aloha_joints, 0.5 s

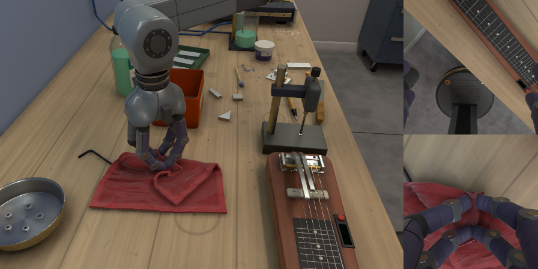R joints 53 70 -56 63 -101 84 -2, 618 -591 31, 0 -1 -100, -99 13 0, 2, tips 22 -7 177, 22 15 178, -22 7 176, -22 -6 176. L joints 101 20 -89 74 -82 97 -35, 614 -44 275, 0 0 -100, 0 -100 0, 151, tips 22 88 176, 22 -88 176, -22 -88 176, -22 88 176. Torso joints 612. Camera 885 -134 504, -50 -60 -62, -77 64 1
[1.755, 0.343, -1.557, 1.299, -1.423, 1.691, -0.604, 1.00, 0.022, 0.088, 0.176, 0.022, -0.088, 0.176, -0.022, -0.088, 0.176, -0.022, 0.088, 0.176, 0.929, 1.218, -0.979, 1.103, -1.755, 1.459, -0.033, 0.02, 0.022, -0.007, 0.177, 0.022, 0.015, 0.178, -0.022, 0.007, 0.176, -0.022, -0.006, 0.176, 0.612]

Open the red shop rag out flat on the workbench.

[1.756, 0.340, -1.557, 1.294, -1.423, 1.691, -0.606, 1.00, 0.022, 0.088, 0.176, 0.022, -0.088, 0.176, -0.022, -0.088, 0.176, -0.022, 0.088, 0.176, 0.947, 1.226, -1.037, 1.224, -1.742, 1.447, 0.197, 0.00, 0.022, 0.002, 0.172, 0.022, 0.000, 0.172, -0.022, -0.005, 0.172, -0.022, 0.004, 0.171, 0.611]
